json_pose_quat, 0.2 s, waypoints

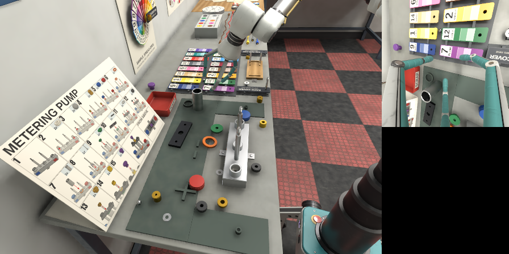R 618 -227 70, 42 -12 -90, -86 25 -44, 80, tips 0 -44 199, 43 25 200, -40 23 200. Base. Camera 374 560 550, 32 -68 -66, -93 -36 -7
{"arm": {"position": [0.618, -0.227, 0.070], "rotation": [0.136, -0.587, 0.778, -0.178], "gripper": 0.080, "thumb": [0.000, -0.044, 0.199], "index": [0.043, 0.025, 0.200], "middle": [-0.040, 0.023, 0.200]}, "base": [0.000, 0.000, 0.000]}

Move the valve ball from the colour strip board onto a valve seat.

{"arm": {"position": [0.662, -0.286, 0.062], "rotation": [0.142, -0.593, 0.771, -0.183], "gripper": 0.059, "thumb": [0.000, -0.032, 0.199], "index": [0.033, 0.019, 0.200], "middle": [-0.029, 0.017, 0.200]}}
